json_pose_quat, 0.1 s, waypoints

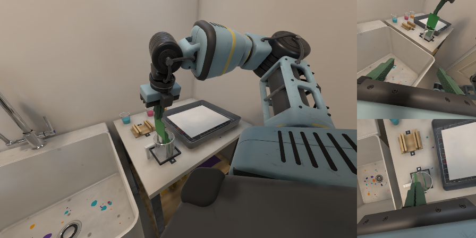R 445 -349 194, 32 -13 -94, -37 -93 0, 2. L 448 86 165, 14 -86 -50, -99 -17 1, 110. Base. Head -58 32. Camera 186 -76 405, 46 -72 -52, -84 -54 0
{"right": {"position": [0.445, -0.349, 0.194], "rotation": [0.033, 0.967, -0.185, 0.170], "gripper": 0.002}, "left": {"position": [0.448, 0.086, 0.165], "rotation": [0.327, 0.663, -0.557, 0.379], "gripper": 0.110}, "base": [0.000, 0.000, 0.000], "head": [-1.005, 0.552]}

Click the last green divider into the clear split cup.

{"right": {"position": [0.443, -0.352, 0.185], "rotation": [0.033, 0.968, -0.182, 0.171], "gripper": 0.000}, "head": [-1.003, 0.553]}
